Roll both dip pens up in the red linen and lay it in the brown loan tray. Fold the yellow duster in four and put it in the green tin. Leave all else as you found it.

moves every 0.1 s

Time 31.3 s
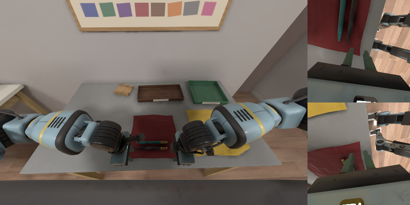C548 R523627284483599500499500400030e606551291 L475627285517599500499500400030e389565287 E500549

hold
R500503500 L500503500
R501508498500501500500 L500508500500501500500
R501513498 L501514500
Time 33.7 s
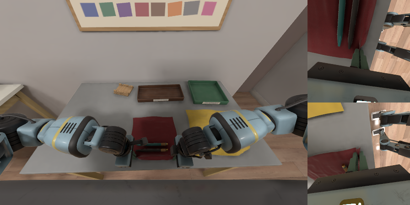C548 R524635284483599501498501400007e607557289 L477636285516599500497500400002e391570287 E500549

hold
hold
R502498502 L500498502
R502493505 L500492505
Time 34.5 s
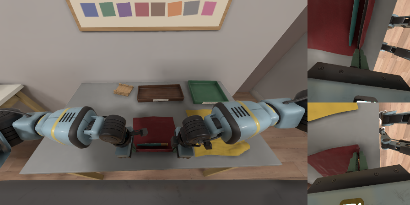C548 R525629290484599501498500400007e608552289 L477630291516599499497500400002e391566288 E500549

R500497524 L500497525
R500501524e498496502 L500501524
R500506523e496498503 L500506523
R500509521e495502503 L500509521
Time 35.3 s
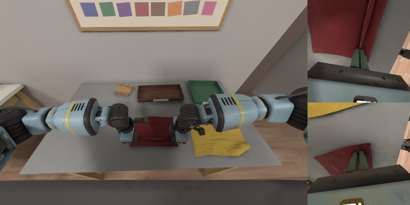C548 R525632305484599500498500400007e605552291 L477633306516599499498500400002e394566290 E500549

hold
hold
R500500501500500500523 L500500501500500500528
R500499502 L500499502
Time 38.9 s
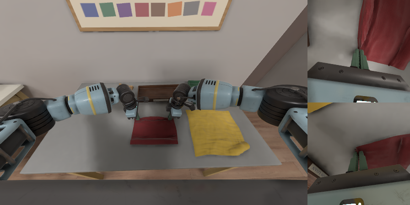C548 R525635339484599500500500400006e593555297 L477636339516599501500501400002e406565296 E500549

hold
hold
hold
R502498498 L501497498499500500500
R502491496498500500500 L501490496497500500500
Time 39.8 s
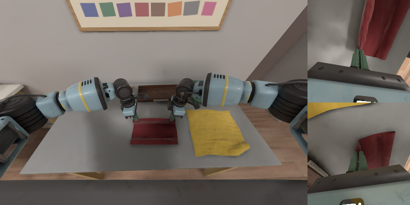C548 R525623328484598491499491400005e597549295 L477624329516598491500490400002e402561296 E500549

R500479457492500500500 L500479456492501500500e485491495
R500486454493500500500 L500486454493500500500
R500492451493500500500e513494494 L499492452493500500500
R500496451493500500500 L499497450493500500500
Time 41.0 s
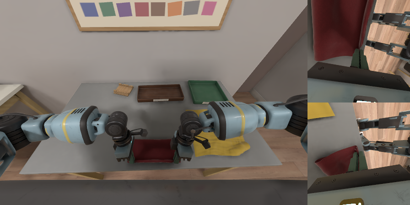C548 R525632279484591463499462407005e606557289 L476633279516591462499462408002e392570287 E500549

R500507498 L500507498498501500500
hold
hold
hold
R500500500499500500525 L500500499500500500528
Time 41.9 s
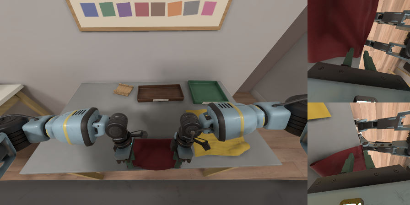C548 R524632277484591462499461408030e606557289 L476633277516591461498461408030e392571287 E500549

R493481495504491500500 L483480496505500502500
R487480503507482501500 L468476505510500502500
R481482512510475502500 L455476514513501503500e463470479
R477487518512471502500 L448476520515501504500
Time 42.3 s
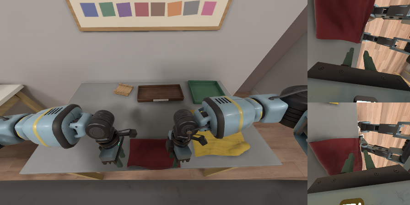C548 R521625277490594467517469407030e599552294 L466624278514595471499471404030e380562281 E500549

R475492520512470502520 L447477521516501504500
R475497521512470502500e462487514 L450478520515501504500
R474500522512470502500e464489511 L456480517513501504500
R475504521513470502500 L470486512509500503500
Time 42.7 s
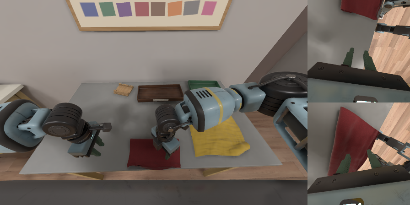C548 R510621286499598482558486420050e583547301 L444614287508599493498494400030e365551265 E500549

R477507519512472502500 L484493507505500502500
R483509515509478501500 L493498503
R489507510506485501500
R495504505503493501500
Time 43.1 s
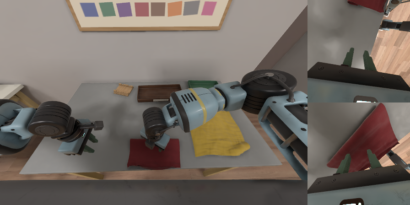C548 R501625294501600499585499447050e574547302 L437611290506600500498500400030e363550261 E500549

hold
R500500500
hold
R499501500
R496506502
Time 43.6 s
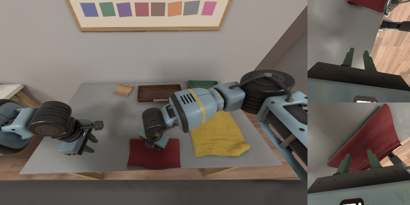C548 R500625294500600500586500449050e573547303 L437611290506600500498500400030e363550261 E500549

R492511505501500500500
R492515507
R493516509
R496512515
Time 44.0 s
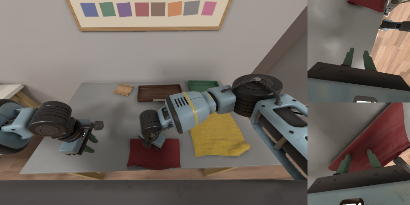C548 R497631297500600500586500449050e570551303 L437611290506600500498500400030e363550261 E500549

R499506522
R501504527
R501504530
R501504532
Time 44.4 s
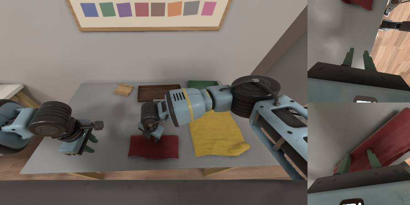C548 R497632307500600501586501449050e570551303 L437612290506600500498500400030e363550262 E500549

R501502530
R501497523
R501491512
R500487493e503488501
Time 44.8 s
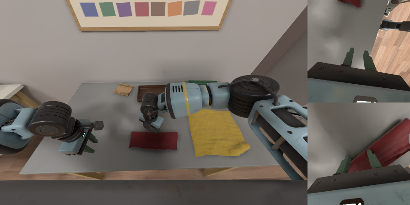C548 R497630318500600500586500449050e569551303 L437611290506600500498500400030e363550261 E500549

R499487476
R500492473
R500497478
R500499488
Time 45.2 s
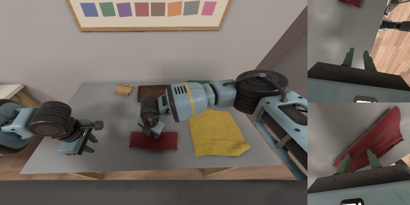C548 R497626309500600501586500449050e570547303 L437611290506600500498500400030e363550261 E500549

hold
hold
hold
R500506497
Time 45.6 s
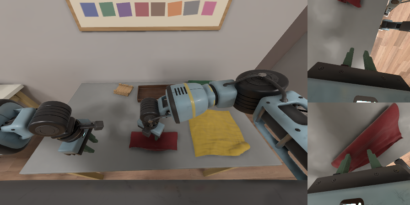C548 R497626307500600501586500449050e570547303 L437611290506600500498500400030e363550261 E500549

R500511495499501500500
R500514497
R500514502
R500510512
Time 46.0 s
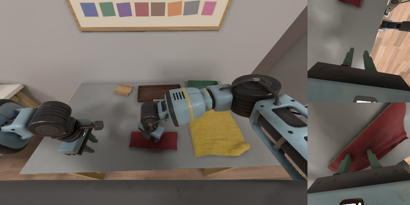C548 R497631307500600500585500448050e569551303 L437611290506600500498500400030e363550261 E500549

R501505522
R501505528
R501504530
R501504531
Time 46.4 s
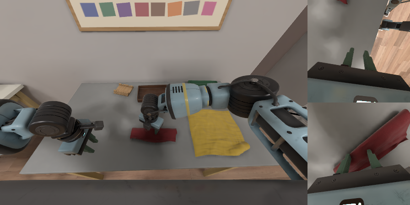C548 R497631317500600500585500448050e569551303 L437611290506600500498500400030e363550261 E500549

R501504531
R502502530
R501499527500501500500
R501493518501505500500
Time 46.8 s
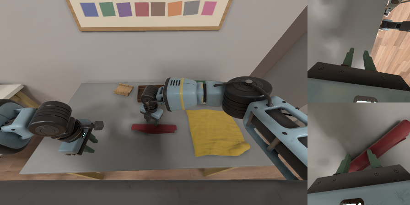C548 R498631331501600499584499446050e565552303 L437611290506600500498500400030e363550261 E500549

R500486508501511500500
R500487497501522501500
R500492489501531500516e504492501 L500500500
R500496486500536500500e505493500
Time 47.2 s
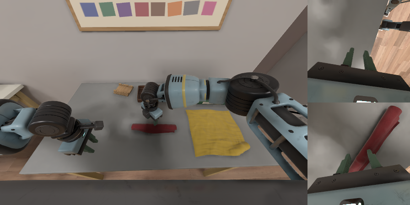C548 R497626329500600500560500420050e566549303 L437611290506600500498500400030e363550261 E500549

R499497486500538500500
R500498485500538500500
R500499485500536500500
R500498489500529500500
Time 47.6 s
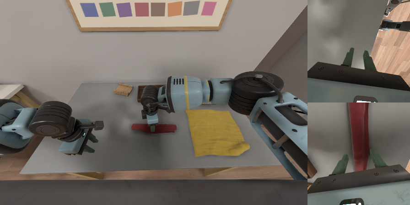C548 R497626323500600500515500401066e569548303 L437612290506600500498500400030e363550261 E500549

R500499493500519500500
R500500497500510500500
R500500499
hold
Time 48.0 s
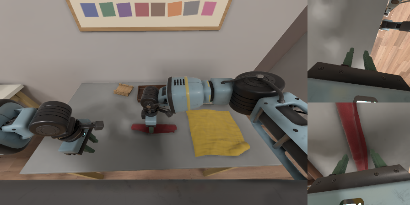C548 R497625321500600500497500400066e569548303 L437612290506600500498500400030e363550261 E500549

hold
R500505501
R500511503
R500517503500501500500
R500519502
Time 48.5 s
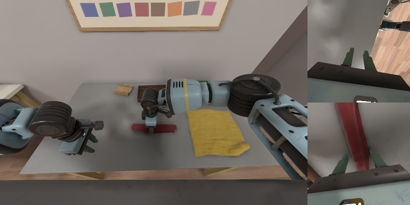C548 R497630322500600500497500400066e568551303 L437612290506600500498500400030e363550261 E500549

R500517500
R500512501501500500500
R500506500
hold
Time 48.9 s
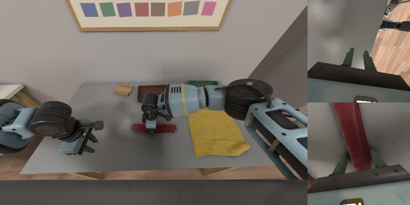C548 R497635322500600500496500400066e567554302 L437612290506600500498500400030e363550261 E500549

hold
R500500500500500500460
R500500500500500500460
R500500500500500500460
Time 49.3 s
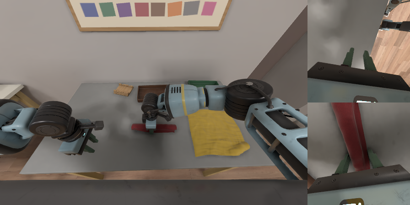C548 R497635322500600500496500400048e567554302 L437612290506600500498500400030e363550261 E500549

R500500500500500500460
R500500500500500500490
R500501501500500499490
R500501500500500500490
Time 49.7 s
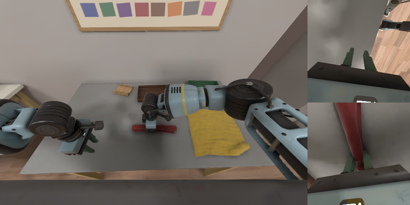C548 R497635322500600500496500400021e567554302 L437612290506600500498500400030e363550261 E500549

R500500500500500500490
R500500500500500500492
R500500500500500500492
R500500500500500500492
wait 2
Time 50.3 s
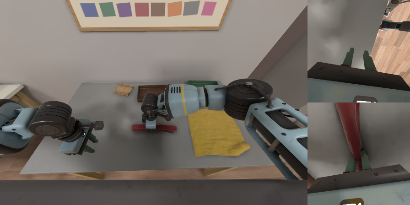C548 R497635322500600500496500400016e567554302 L437612290506600500498500400030e363550261 E500549

R500493500
R500484501
R499473508501500500500
R499465517503499500500
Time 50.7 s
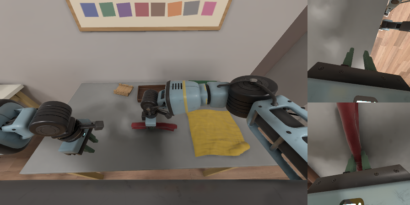C548 R497630323500600501496501400016e568550303 L437612290506600500498500400030e363550261 E500549

R498466533506498500500
R497474549508497500500
R496485560510497500500e482492501
R496494565511497500500e477499500
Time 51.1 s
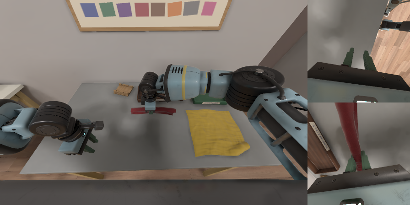C548 R496617343500599512500512401016e564544303 L437612290506600500498500400030e363550261 E500549

R496498567511497500500e472505498
R496500563511497501500
R496500551509497500500
R497501536507498500500
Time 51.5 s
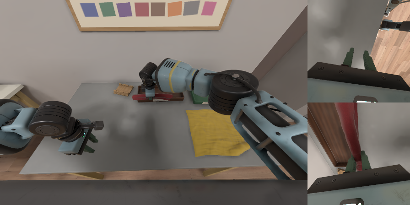C548 R495616369499597525504525403016e551548302 L437611290506600500498500400030e363550261 E500549

R498500519
R500501506
hold
hold
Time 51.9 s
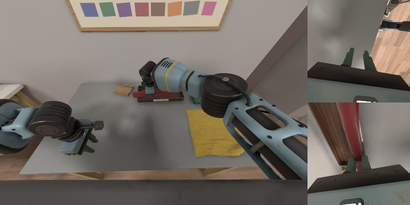C548 R495616374499596529505529404016e547549302 L437611290506600500498500400030e363550261 E500549

hold
hold
hold
B501499500
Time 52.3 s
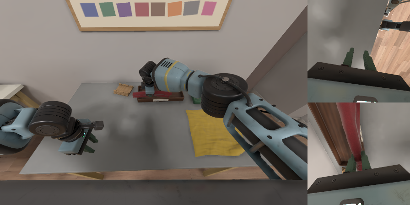C548 R495617374499596529505529404016e547549302 L437611290506600500498500400030e363550261 E500549

B502498500
B503497500
B504497500
B505496500
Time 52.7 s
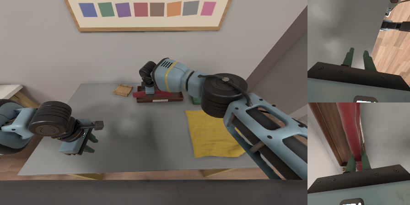C548 R495617374499596529505529404016e547549302 L437611290506600500498500400030e363550261 E500549

B506495500
B507494500
B507493500
B508493500
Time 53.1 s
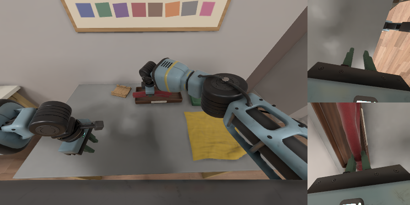C548 R495617374499596529505529404016e546549301 L437611290506600500498500400030e362550261 E500549

B508493500
B507493500
B507494500
B507494500
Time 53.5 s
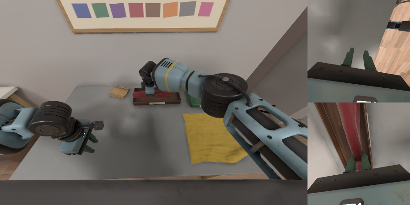C548 R495617374499596529505529404016e547549302 L437611290506600500498500400030e363550261 E500549

B506495500
B505495500
B505496500
B504497500
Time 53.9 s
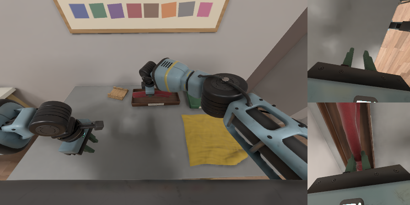C548 R495617374499596529505529404016e547549302 L437611290506600500498500400030e363550261 E500549

hold
hold
B501499500
hold
